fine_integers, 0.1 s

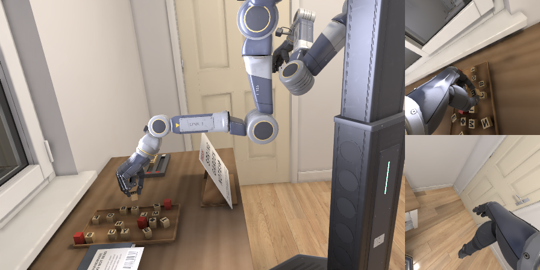R 422 -165 335, 0 0 -100, 100 0 0, 96, tips 15 -12 123, 21 106 124, 4 106 125, -13 107 122, -28 104 102. L 258 592 83, 1 2 -100, -14 -99 -2, 6, tips 15 -31 124, 16 -60 125, 6 -44 68, -10 -40 60, -21 -40 54. Base. Camera -587 724 550, 85 -40 -34, -46 -88 -10
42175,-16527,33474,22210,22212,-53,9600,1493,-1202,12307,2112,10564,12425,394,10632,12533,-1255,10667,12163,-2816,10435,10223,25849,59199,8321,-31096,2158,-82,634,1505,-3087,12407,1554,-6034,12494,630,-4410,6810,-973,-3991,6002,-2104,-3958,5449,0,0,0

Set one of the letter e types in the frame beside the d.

42228,-16507,33455,22212,22215,-35,9600,1492,-1200,12307,2112,10562,12425,393,10631,12533,-1256,10666,12164,-2816,10434,10224,31115,56583,8927,-30785,3218,-275,0,1613,-4578,11965,1856,-4629,11994,630,-4410,6511,-973,-4091,5702,-2104,-4058,5249,-3,-5,-1
